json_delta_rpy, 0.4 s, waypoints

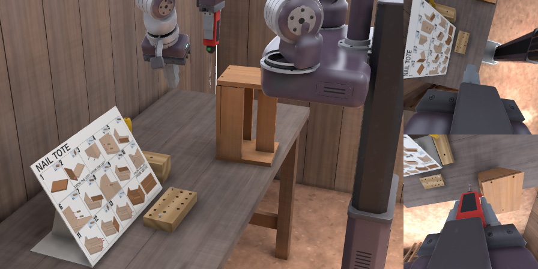R 403 -236 1224, 1 1 -100, 0 -100 -1, 46. L 318 244 1238, 4 -42 -90, -100 -7 -1, 0. Base. Camera -185 1350 1663, 33 -84 -42, -93 -36 0

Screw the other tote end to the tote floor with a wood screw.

{"right": {"position": {"x": -5.4, "y": -85.4, "z": 45.4}, "rotation": {"roll": -0.5, "pitch": 0.2, "yaw": -0.1}, "grip": 0.38}, "left": {"position": {"x": 0.0, "y": -0.5, "z": 0.1}, "rotation": {"roll": 0.1, "pitch": 0.0, "yaw": 0.0}}}
